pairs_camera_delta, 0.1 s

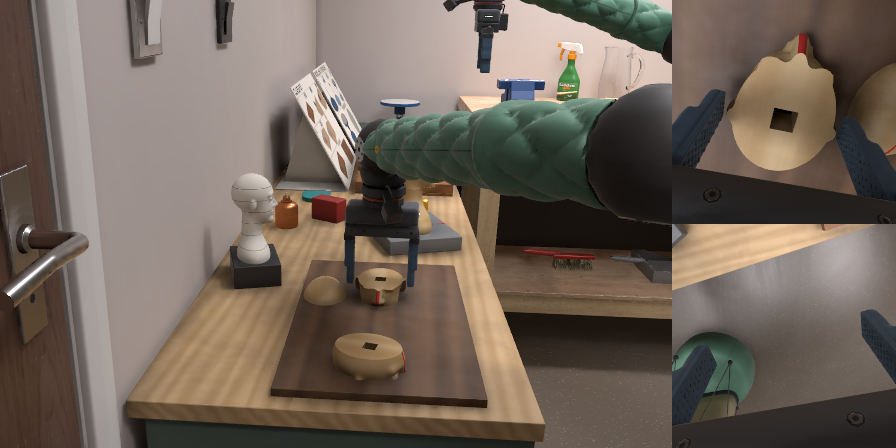R 335 -360 1507, -1 95 30, 15 -30 94, 110. L 71 84 1062, -1 95 30, -99 -5 13, 85. Camera 1207, 1 -95 -30

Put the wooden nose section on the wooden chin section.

R: rotation rx=-0.1 ry=+0.0 rz=+0.0 | L: position x=+0 y=+8 z=+4 rotation rx=+0.1 ry=+0.0 rz=+0.1
